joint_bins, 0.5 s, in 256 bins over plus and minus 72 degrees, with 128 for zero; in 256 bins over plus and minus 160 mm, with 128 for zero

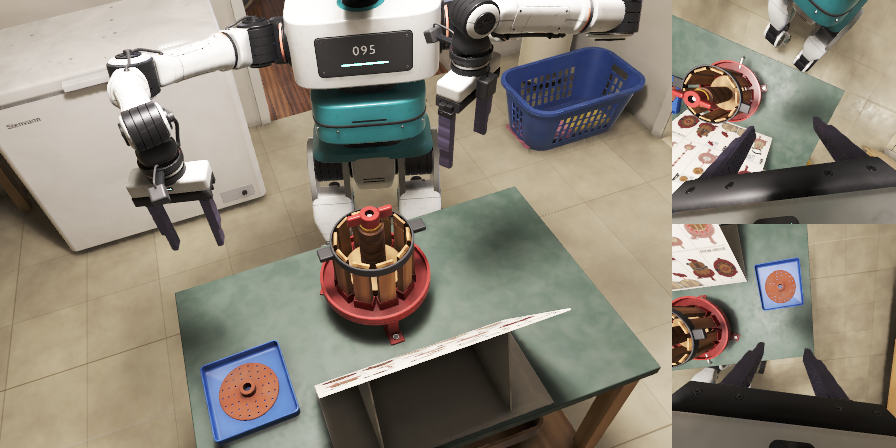R joints 109 44 -92 71 -80 105 25, 540 -321 307, 0 0 -100, 6 -100 0, 72. L joints 117 44 -85 110 -63 105 -61, 375 178 346, 0 0 -100, -75 66 0, 106. Torso joints 347. Base. Camera 1183 17 1035, -67 -9 -74, -1 99 -11

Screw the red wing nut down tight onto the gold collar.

done
